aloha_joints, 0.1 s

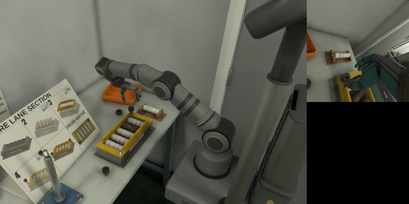R joints -2 51 -11 50 -16 108 137, 514 -96 901, 0 0 -100, -82 -57 0, 42, tips 13 12 104, 20 67 106, 6 67 105. Torso joints 448. Base. Camera -45 705 1582, 39 -72 -58, -87 -49 3
[-0.042, 0.886, -0.194, 0.868, -0.274, 1.889, 2.392, 0.52, 0.013, 0.012, 0.104, 0.020, 0.067, 0.106, 0.006, 0.067, 0.105, 0.448, 0.000, 0.000, 0.000]

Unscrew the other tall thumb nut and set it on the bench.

[-0.038, 0.899, -0.195, 0.875, -0.260, 1.879, 2.421, 0.50, 0.013, 0.015, 0.104, 0.020, 0.066, 0.106, 0.006, 0.066, 0.105, 0.448, 0.000, 0.000, 0.000]
